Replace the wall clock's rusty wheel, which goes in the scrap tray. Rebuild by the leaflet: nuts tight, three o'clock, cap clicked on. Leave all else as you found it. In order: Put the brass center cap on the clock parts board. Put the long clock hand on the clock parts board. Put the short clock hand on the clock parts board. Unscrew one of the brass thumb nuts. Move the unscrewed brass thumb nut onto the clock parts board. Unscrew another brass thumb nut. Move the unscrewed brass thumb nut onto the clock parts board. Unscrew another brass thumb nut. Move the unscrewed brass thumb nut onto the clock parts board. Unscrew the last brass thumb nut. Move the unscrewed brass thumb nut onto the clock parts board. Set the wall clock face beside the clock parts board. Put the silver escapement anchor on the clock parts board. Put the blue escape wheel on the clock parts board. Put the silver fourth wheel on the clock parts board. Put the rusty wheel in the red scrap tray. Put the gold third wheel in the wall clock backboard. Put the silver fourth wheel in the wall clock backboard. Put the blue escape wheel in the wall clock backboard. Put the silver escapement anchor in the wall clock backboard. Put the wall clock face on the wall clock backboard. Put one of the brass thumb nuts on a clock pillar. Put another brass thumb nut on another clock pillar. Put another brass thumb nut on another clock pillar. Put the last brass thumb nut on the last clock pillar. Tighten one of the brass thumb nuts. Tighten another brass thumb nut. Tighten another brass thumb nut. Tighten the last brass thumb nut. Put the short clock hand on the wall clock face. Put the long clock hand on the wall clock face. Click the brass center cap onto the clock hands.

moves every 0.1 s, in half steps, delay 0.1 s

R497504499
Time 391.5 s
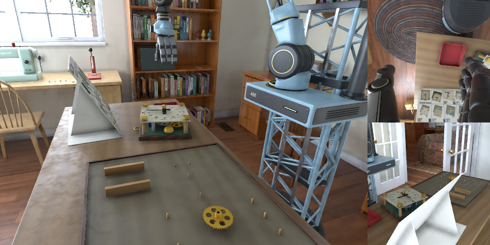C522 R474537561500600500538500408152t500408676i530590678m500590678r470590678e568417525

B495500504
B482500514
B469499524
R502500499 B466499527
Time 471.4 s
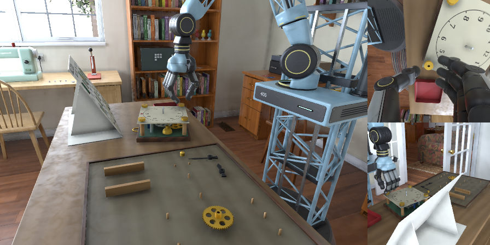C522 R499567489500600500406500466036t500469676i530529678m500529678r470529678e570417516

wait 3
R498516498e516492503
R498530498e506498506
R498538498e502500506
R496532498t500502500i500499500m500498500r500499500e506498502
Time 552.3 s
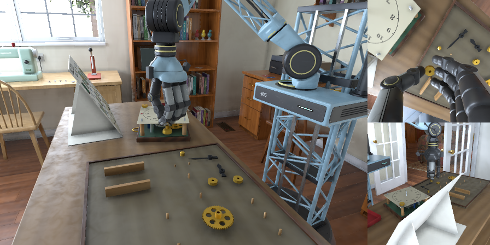C522 R489562414499600499568500427020t500480676i530515677m500524679r470516677e524448513

R569502410496562498500
R569502410496560498500
R571502410496560498500t500506498m500490497e548454427
R569502408498562498500t500505498i500501500r500501500e546458426
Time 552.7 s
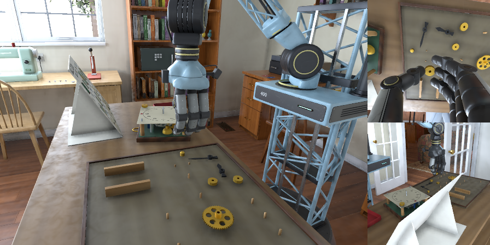C522 R503562397499600498531498405020t500480676i530514677m500524679r470515677e529440496

R569502410498562498500e548462427
R569510410498560498500t500504499e546466424
R567526414496558498500t500505499m500489497e542474424
R556554425496550498500t500506498i500499500r500499500e530490426
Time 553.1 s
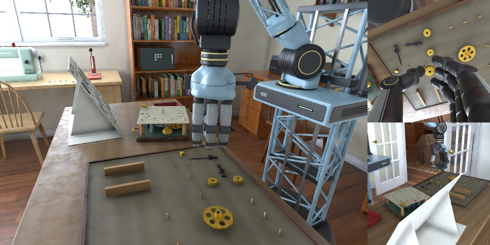C522 R518564379499600497488497401020t500480676i530515677m500523679r470516677e534437478

R543578440498540498500e516504431
R526596463498526500500e501516442
R513596481498512500500m500491497
R504580496498504500500t500505498i500501500r500501500
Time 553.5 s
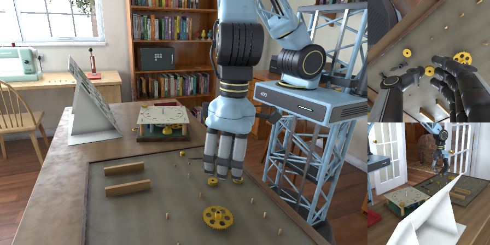C522 R526579368499600497464497407020t500479676i530514677m500523679r470515677e534441461

R498558500
R498538500t500504499
R496528500t500503499m500494498
Rt500501500m500498500
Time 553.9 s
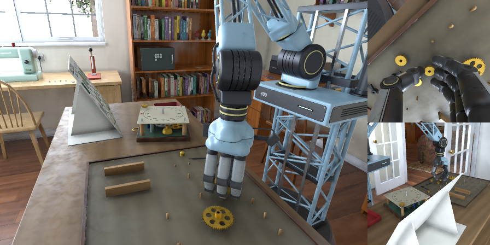C522 R527590368499600496463496407020t500479676i530515677m500523679r470516677e531446456

R498506498t500500499m500501500
R498506498t500499500
Ri500501500m500501500r500501500
Rt500498500i500502500r500502500
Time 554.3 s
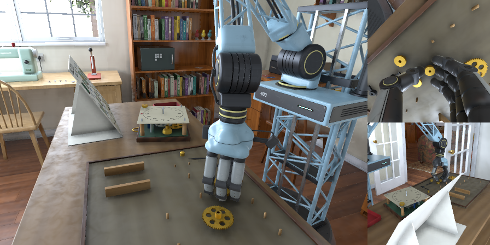C522 R526590368499600496463496407023t500478676i530515677m500525679r470516677e530447455

Rt500496500i500504500m500503499r500504500
Rt500491501i500509501m500506499r500508501
Rt500488501i500511501m500506499r500510501
Rt500487501m500503500
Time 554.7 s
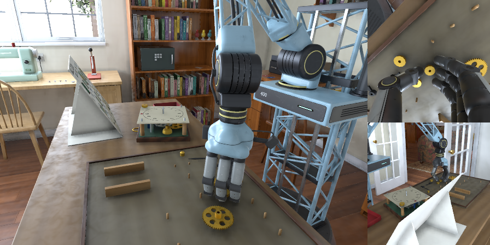C522 R526591368499600496463496407029t500476675i530521677m500529679r470521677e530447455

Rt500489501m500499500
Rt500491500r500503500
Ri500501500
Rt500495501i500501500
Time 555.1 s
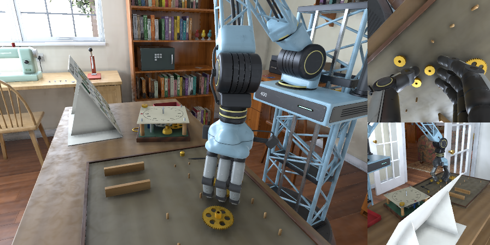C522 R526590368499600496463496407039t500466675i530528678m500529679r470528678e530447455

Rt500497501
Rt500498501
Rt500499501
Rt500500501
R498496500t500501501
R498478500t500501501
R496448502500502500500t500503500i500499500m500498499r500499500
R494418506500506500500i500501500m500500499r500501500e543440549
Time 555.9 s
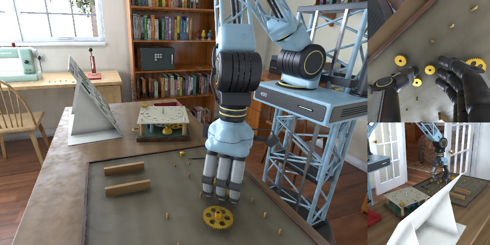C522 R526589368499600496463496407039t500466676i530528678m500529678r470529678e531446456

R485402517500518500500e555430561
R478400535500534498500i500501500m500501500r500501500
R467414556500554496500
R454434576500572496500
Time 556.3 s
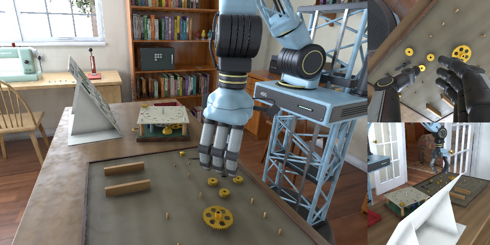C522 R524568373498600496448495415037t500468676i530529678m500529678r470529678e542433468

R445460591500586494500
R440480597502594494500e569446552
R440494601502596494500e562456544
R438500601502596496500e560460537
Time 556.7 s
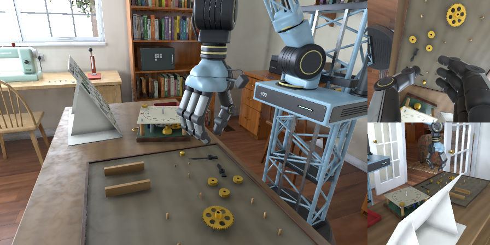C522 R515560389499600496413497452037t500468676i530529678m500529678r470529678e550426475

R440504601500596498500e558462533
R440504601502596498500
R438502601502596496500
R438502601502596496500
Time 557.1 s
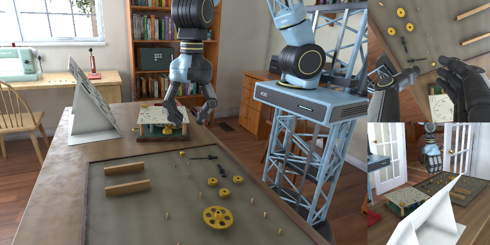C522 R503560409499600497402500517037t500468676i530529678m500529678r470529678e555421481

R438502601502596498500
R440504601502596498500
R440504601502596498500e533484522
R440502603502596500500e527486524
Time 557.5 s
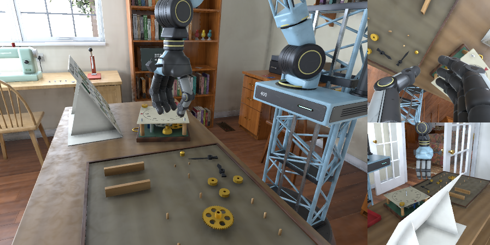C522 R491560430500600498434502575037t500468676i530529678m500529678r470529678e558419484

R438502603502596500500
R440502601502596500500
R440504601502596498500
R440504601502596498500
